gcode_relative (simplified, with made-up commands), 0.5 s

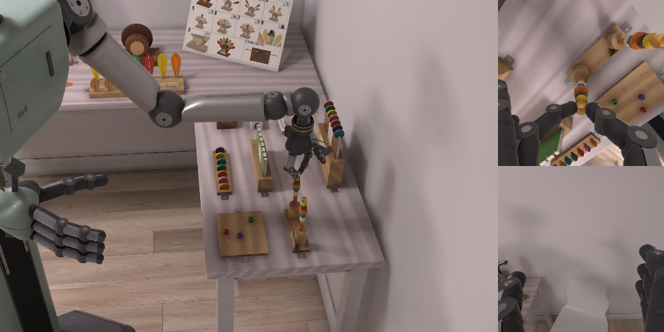R 476 -345 651, 89 43 -18, 44 -90 2, 126, tips 0 -75 145, 23 74 147, 0 74 147, -23 74 147. L 639 389 188, 0 0 -100, -41 -91 0, 8, tips 0 14 144, 23 -88 141, 0 -11 146, -23 -81 144. Base. Camera 899 -936 1334, -22 73 -64, 95 31 3

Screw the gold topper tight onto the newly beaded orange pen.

T2 G91 G1 X1.2 Y0.3 Z-0.3 A-0.1 B0.0 C-58.3 S0.0
